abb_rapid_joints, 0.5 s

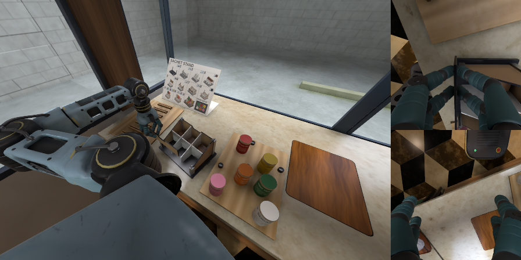R joints 9 122 16 117 -50 96 121, 342 -328 334, 0 0 -100, 0 100 0, 112, tips 19 -66 131, 19 66 131, -19 66 131, -19 -66 131. L joints 95 138 -94 124 -90 91 -2, 179 528 121, 3 -6 -100, 98 21 1, 0, tips 19 6 130, 19 -7 131, -19 -7 131, -19 7 131. Torso joints 622. Base. Head 55 45. Camera 97 67 565, 40 58 -71, 82 -57 0
T_ROB_R: MoveAbsJ [9.2,121.9,15.8,116.9,-50.1,96.1,121.0], vmax, fine, tool0;
T_ROB_R: g_MoveTo 111.7;
T_ROB_R: Set_thumb [18.6,-65.9,131.2];
T_ROB_R: Set_index [18.6,65.7,131.2];
T_ROB_R: Set_middle [-18.6,65.7,131.2];
T_ROB_R: Set_ring [-18.6,-65.7,131.2];
T_ROB_L: MoveAbsJ [95.0,138.4,-93.6,124.2,-89.6,91.2,-2.1], vmax, fine, tool0;
T_ROB_L: g_MoveTo 0.0;
T_ROB_L: Set_thumb [18.7,6.2,130.4];
T_ROB_L: Set_index [18.6,-7.4,130.9];
T_ROB_L: Set_middle [-18.6,-6.9,131.0];
T_ROB_L: Set_ring [-18.6,6.8,130.7];
Set_torso [622.4];
Set_base [0.0,0.0,0.0];
Set_head [55.0,45.0];

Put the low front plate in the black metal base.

T_ROB_R: MoveAbsJ [9.2,121.8,15.8,116.8,-50.1,96.1,120.9], vmax, fine, tool0;
T_ROB_L: MoveAbsJ [95.0,135.1,-97.5,130.4,-89.8,88.0,4.2], vmax, fine, tool0;
T_ROB_L: Set_thumb [18.7,-13.7,118.8];
T_ROB_L: Set_index [18.6,22.8,111.1];
T_ROB_L: Set_middle [-18.6,24.3,110.3];
T_ROB_L: Set_ring [-18.6,-21.2,111.6];
Set_base [0.0,0.1,0.0];
